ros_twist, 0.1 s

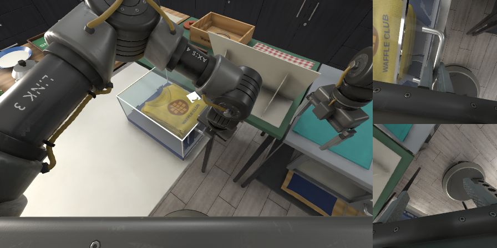R 387 -364 200, 0 0 -100, -97 -25 0, 108. L 441 -89 100, 32 3 -95, -59 -78 -22, 10. Base. Head 0 56. Camera 122 -1 619, 56 0 -83, 0 -100 0

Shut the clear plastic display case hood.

right_twist: {linear: {x: 0.000, y: 0.000, z: 0.000}, angular: {x: 0.00, y: 0.00, z: 0.00}}
right_gripper: {position: 0.108}
left_twist: {linear: {x: 0.000, y: 0.000, z: -0.003}, angular: {x: -0.03, y: 0.01, z: -0.01}}
left_gripper: {position: 0.005}
cmd_vel: {linear: {x: 0.000, y: 0.000}, angular: {z: 0.00}}
head: {pan: 0.00, tilt: 0.00}
